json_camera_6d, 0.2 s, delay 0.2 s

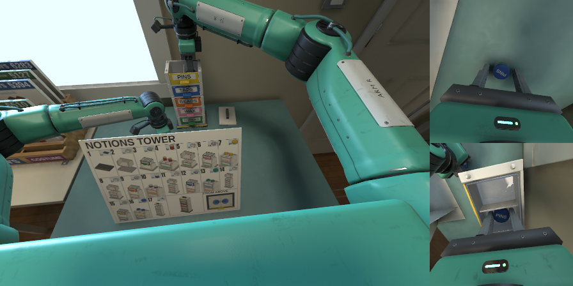R -90 -268 595, -1 58 82, -11 -81 57, 34. L -215 -5 705, 0 60 80, -50 -69 52, 55. Base. Head -6 54. Camera 586, 0 -58 -81
{"right": {"position": [-0.090, -0.268, 0.595], "rotation": [-0.994, 0.083, -0.066, -0.106, -0.814, 0.572], "gripper": 0.034}, "left": {"position": [-0.215, -0.005, 0.705], "rotation": [-0.863, 0.403, -0.303, -0.504, -0.693, 0.515], "gripper": 0.055}, "base": [0.000, 0.000, 0.000], "head": [-0.105, 0.944]}

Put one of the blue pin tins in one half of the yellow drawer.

{"right": {"position": [-0.090, -0.267, 0.595], "rotation": [-0.994, 0.084, -0.066, -0.106, -0.813, 0.572], "gripper": 0.031}, "left": {"position": [-0.214, -0.004, 0.706], "rotation": [-0.864, 0.403, -0.303, -0.504, -0.693, 0.515], "gripper": 0.055}, "base": [0.000, 0.000, 0.000], "head": [-0.104, 0.944]}
